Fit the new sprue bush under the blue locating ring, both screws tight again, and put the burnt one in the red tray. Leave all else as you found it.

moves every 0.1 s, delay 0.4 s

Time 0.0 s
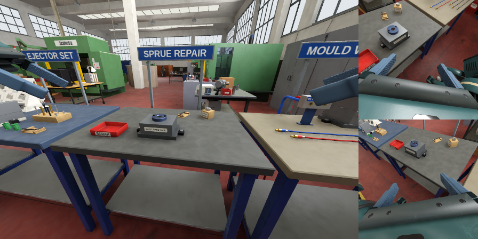C523 R554507295453556568579493561110e629531245 L429511323569563535542504409110e371533258 E512523

hold
R500498500 L500498500
R500493500e500493500 L500493500e500493500
R500485500e500485500 L500485500e500486501
R500478500e500479500 L500478500e500478500
R500474500e499476502 L500474500e501471497
R500474500e499476502 L500474500e501472497
R500477500e499478501 L500477500e500477499
R500480500e500480500 L500480500e500480500
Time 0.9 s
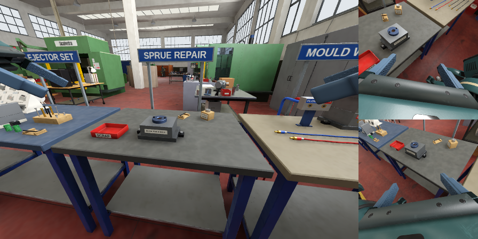C523 R554506295453556568579493561110e629531246 L429510323569563535542504409110e371532258 E512523

R500481500e500481499 L500481500e500482501
R500483500e500482500 L500482500e500483500
R500482500e500482500 L500483500e500483500
R500482500e500482500 L500482500e500482500
R500483500e501482500 L500483500e500483501
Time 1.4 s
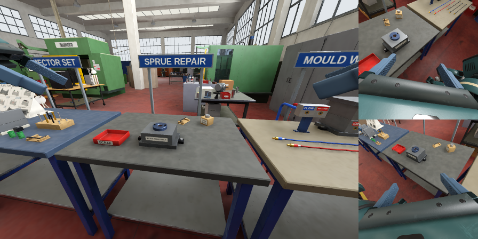C523 R554505295453556568579493561110e628531246 L429509323569563535542504409110e371531257 E512523

R500481500e501480500 L500481500e499481501
R500481500e501479498 L500481500e499483502
R500486500e502483496 L500486500e499488504
R500494500 L500494500
hold
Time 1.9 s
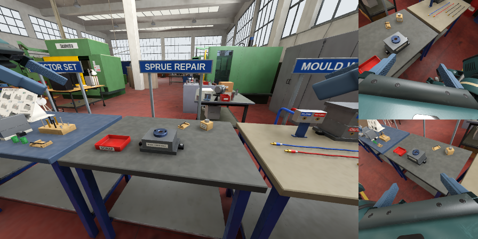C523 R554505295453556568579493561110e629531246 L429509323569563535542504409110e371531257 E512523

hold
hold
L500499500
hold
B501502500
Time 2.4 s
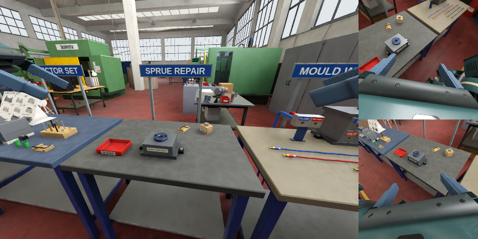C523 R554507295453556568579493561110e629531245 L429511323569563535542504409110e371533258 E512523

B504505500
B507508501
B509512502
B512516502
B515519502
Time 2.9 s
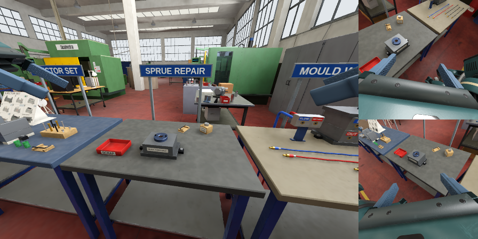C523 R554507295453556568579493561110e629531245 L429511323569563535542504409110e371533259 E512523

B518522502
B520525503
B522529503
B524531503
B526533504
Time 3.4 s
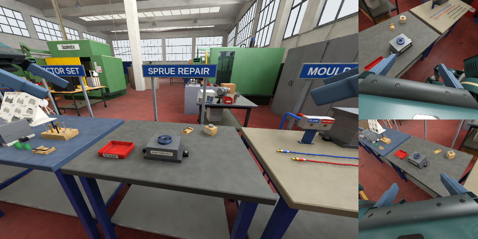C523 R554507295453556568579493561110e629531245 L429511323569563535542504409110e371533258 E512523

B527535504
B528537504
B530539504
B531540504
B531540504
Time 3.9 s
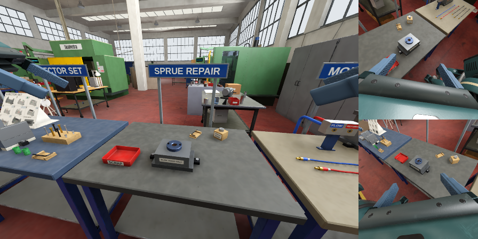C523 R554507295453556568579493561110e631531243 L429511323569563535542504409110e372533257 E512523

B531540505
B531541505
B531540504
B531540504
B530538504
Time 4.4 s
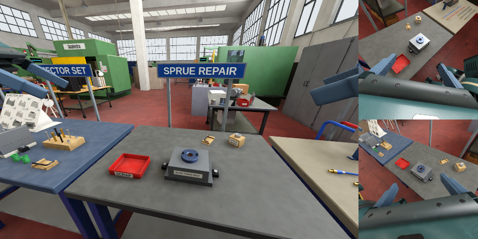C523 R554507295453556568579493561110e629531245 L429511323569563535542504409110e371533258 E512523

B529537504
B528536504
B526534504
B524531504
B523529503
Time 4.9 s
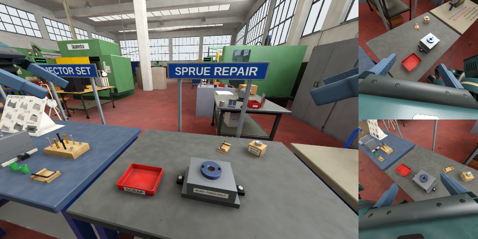C523 R554507295453556568579493561110e631531243 L429511323569563535542504409110e372533256 E512523

B521526503
B518523502
B515520502
B513517502
B510513502
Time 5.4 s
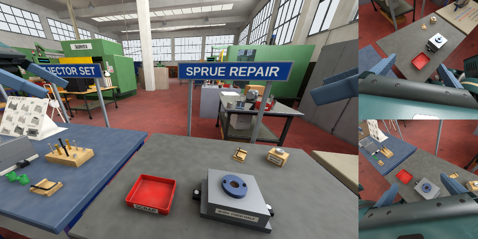C523 R554507295453556568579493561110e629531245 L429511323569563535542504409110e371533258 E512523

B507509501
B504506500
hold
hold
hold
